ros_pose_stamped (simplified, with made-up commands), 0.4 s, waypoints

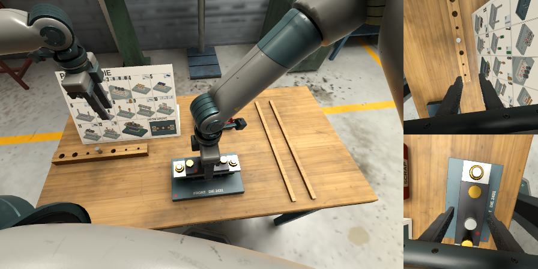R 384 52 123, 0 -1 -100, -95 -30 0, 76. L 451 400 236, 0 0 -100, 95 31 0, 38. Base. Head 12 56. Camera 125 18 689, 54 11 -83, 20 -98 0
right_pose: {position: {x: 0.3838, y: 0.0522, z: 0.1235}, orientation: {x: 0.806, y: -0.591, z: 0.001, w: 0.002}}
right_gripper: {position: 0.0759}
left_pose: {position: {x: 0.4515, y: 0.4004, z: 0.2362}, orientation: {x: -0.587, y: -0.810, z: 0.000, w: 0.001}}
left_gripper: {position: 0.0376}
base: {forward: 0.0000, left: 0.0000, turn_left: 0.000}
head: {pan: 0.201, tilt: 0.977}

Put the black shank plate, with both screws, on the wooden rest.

right_pose: {position: {x: 0.3838, y: 0.0527, z: 0.1232}, orientation: {x: 0.806, y: -0.591, z: 0.000, w: 0.000}}
right_gripper: {position: 0.0359}
left_pose: {position: {x: 0.4514, y: 0.4003, z: 0.2365}, orientation: {x: -0.587, y: -0.810, z: 0.000, w: 0.001}}
base: {forward: -0.0001, left: 0.0000, turn_left: 0.000}
